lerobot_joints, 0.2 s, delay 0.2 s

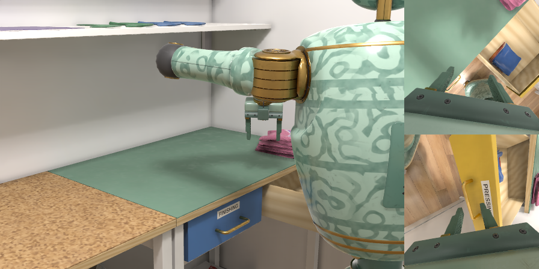R joints -26 20 16 120 79 -68 -126, 328 -292 747, 54 45 -71, 54 45 71, 39. L joints 102 42 -101 119 99 -86 86, 470 141 947, 26 -9 -96, -33 -94 0, 78. Torso joints 304. Base. Camera -926 571 1312, 96 -16 -24, -17 -99 0
{"right_j1.pos": -26.4, "right_j2.pos": 19.8, "right_j3.pos": 16.5, "right_j4.pos": 119.6, "right_j5.pos": 79.2, "right_j6.pos": -67.9, "right_j7.pos": -125.8, "right_grip.pos": 35, "left_j1.pos": 102.3, "left_j2.pos": 42.2, "left_j3.pos": -101.4, "left_j4.pos": 119.2, "left_j5.pos": 99.3, "left_j6.pos": -86.3, "left_j7.pos": 85.8, "left_grip.pos": 71, "t1.pos": 303.9, "forward.pos": 0.0, "left.pos": 0.0, "turn_left.pos": 0.0}

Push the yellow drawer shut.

{"right_j1.pos": -25.9, "right_j2.pos": 18.8, "right_j3.pos": 16.0, "right_j4.pos": 115.6, "right_j5.pos": 80.8, "right_j6.pos": -65.1, "right_j7.pos": -131.5, "right_grip.pos": 35, "left_j1.pos": 102.5, "left_j2.pos": 47.1, "left_j3.pos": -100.7, "left_j4.pos": 118.2, "left_j5.pos": 98.6, "left_j6.pos": -85.5, "left_j7.pos": 83.9, "left_grip.pos": 71, "t1.pos": 303.9, "forward.pos": 0.1, "left.pos": 0.0, "turn_left.pos": 0.0}
